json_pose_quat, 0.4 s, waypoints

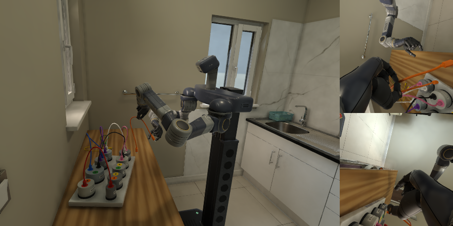R 348 -165 981, 60 58 -55, -69 72 0, 25, tips 15 20 124, 15 74 125, 7 44 74, -10 40 66, -21 39 59. L 460 -28 1170, 37 -26 -89, 58 82 0, 0, tips 18 -38 108, 19 -52 109, 7 -45 62, -10 -44 56, -22 -42 51. Base. Camera 597 1051 1504, -28 -93 -26, -96 27 6
{"right": {"position": [0.348, -0.165, 0.981], "rotation": [0.442, -0.330, 0.815, 0.176], "gripper": 0.025, "thumb": [0.015, 0.020, 0.124], "index": [0.015, 0.074, 0.125], "middle": [0.007, 0.044, 0.074], "ring": [-0.010, 0.040, 0.066], "little": [-0.021, 0.039, 0.059]}, "left": {"position": [0.460, -0.028, 1.170], "rotation": [0.221, 0.294, 0.927, -0.072], "gripper": 0.000, "thumb": [0.018, -0.038, 0.108], "index": [0.019, -0.052, 0.109], "middle": [0.007, -0.045, 0.062], "ring": [-0.010, -0.044, 0.056], "little": [-0.022, -0.042, 0.051]}, "base": [0.000, 0.000, 0.000]}

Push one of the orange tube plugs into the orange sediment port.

{"right": {"thumb": [0.015, 0.019, 0.124]}, "left": {"position": [0.459, -0.027, 1.170], "rotation": [0.221, 0.294, 0.927, -0.071], "thumb": [0.020, -0.053, 0.098], "index": [0.022, -0.038, 0.099], "ring": [-0.011, -0.044, 0.056], "little": [-0.021, -0.042, 0.051]}, "base": [0.000, 0.103, -0.003]}
